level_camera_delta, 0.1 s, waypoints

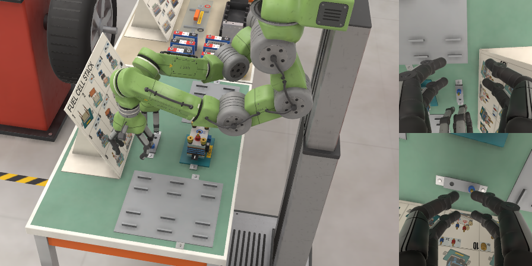R -101 1202 1345, 1 100 1, 8 1 -100, 17, tips 19 -17 147, 18 16 147, -18 17 146, -18 -17 147. L -147 1164 1191, 1 100 0, -98 1 21, 60, tips 18 38 147, 18 -38 146, -18 -38 146, -18 38 147. Base. Camera 1296, 3 67 74, 100 -5 0

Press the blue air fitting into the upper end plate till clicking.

R491519487498509501499t500500500i500500500m500500501r500500500 L451498422500502501501t500500500i500499500m500500500r500501500 B500500500
